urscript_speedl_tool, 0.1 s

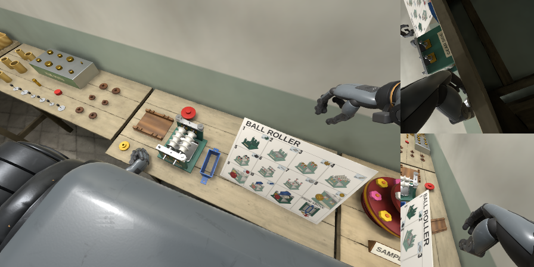R 375 399 292, 1 100 0, -29 0 96, 21, tips 17 28 123, 25 66 125, 6 65 125, -13 40 67. L -291 724 316, -31 19 93, -93 17 -34, 12, tips 16 -26 124, 25 -63 125, 6 -45 65, -13 -42 58. Base. Head 22 60. Camera 1548, 0 87 50, 100 0 0

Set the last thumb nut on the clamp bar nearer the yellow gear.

speedl(in_tool([0.000, 0.000, 0.000, 0.00, 0.00, 0.00]), a=5) # right
rq_move(198) # right
set_thumb([0.000, 0.000, 0.000]) # right
set_index([0.000, 0.000, 0.000]) # right
set_middle([0.000, 0.000, 0.000]) # right
set_ring([0.000, 0.000, 0.000]) # right
speedl(in_tool([0.013, 0.002, 0.004, 0.00, 0.00, 0.00]), a=5) # left
rq_move(255) # left
set_thumb([0.000, 0.000, 0.000]) # left
set_index([0.000, 0.000, 0.000]) # left
set_middle([0.000, 0.000, 0.000]) # left
set_ring([0.000, 0.000, 0.000]) # left
set_base([0.000, 0.000, 0.00])
set_head([0.00, 0.00])
